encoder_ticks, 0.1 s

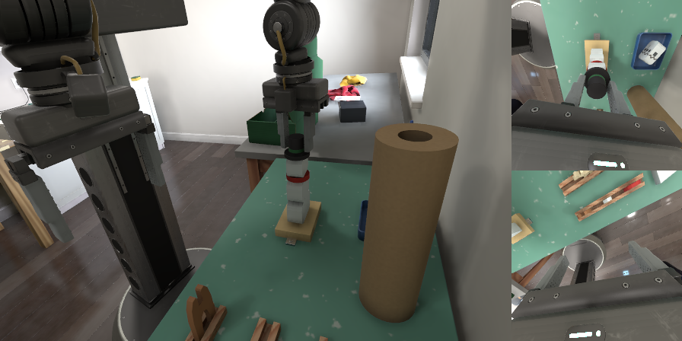R joints 83 41 -96 124 -84 -10 172, 416 -258 252, 0 0 -100, 0 -100 0, 110. L joints 91 7 -119 96 -61 -2 -91, 478 76 198, 0 1 -100, 100 1 0, 41. Torso joints 849. Base. Camera 727 -376 422, -55 69 -48, 81 57 -10
2994,2515,952,3456,1095,1931,4009,110,3081,2123,693,3139,1349,2026,1017,41,849,0,0,2048

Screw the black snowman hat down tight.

2996,2515,953,3457,1093,1934,4010,110,3060,2134,734,3137,1309,2006,1336,41,848,0,0,2048
